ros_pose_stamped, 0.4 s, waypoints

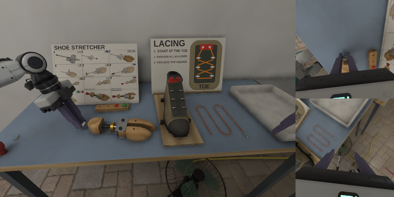R 387 -352 145, 33 -11 -94, -78 -59 -20, 84. L 514 308 35, 0 -29 -96, 100 0 0, 19. Base. Head 4 36. Camera 158 7 427, 81 6 -58, 8 -100 0
right_pose: {position: {x: 0.3869, y: -0.3519, z: 0.1446}, orientation: {x: -0.875, y: 0.452, z: -0.172, w: 0.027}}
right_gripper: {position: 0.0838}
left_pose: {position: {x: 0.5136, y: 0.3078, z: 0.0347}, orientation: {x: 0.698, y: 0.701, z: -0.102, w: 0.103}}
left_gripper: {position: 0.0193}
base: {forward: 0.0000, left: 0.0000, turn_left: 0.000}
head: {pan: 0.076, tilt: 0.620}

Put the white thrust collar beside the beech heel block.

right_pose: {position: {x: 0.3878, y: -0.3516, z: 0.1442}, orientation: {x: -0.874, y: 0.453, z: -0.174, w: 0.028}}
left_pose: {position: {x: 0.5137, y: 0.3021, z: 0.0343}, orientation: {x: 0.702, y: 0.697, z: -0.100, w: 0.100}}
left_gripper: {position: 0.0009}
base: {forward: 0.0000, left: -0.0001, turn_left: 0.000}
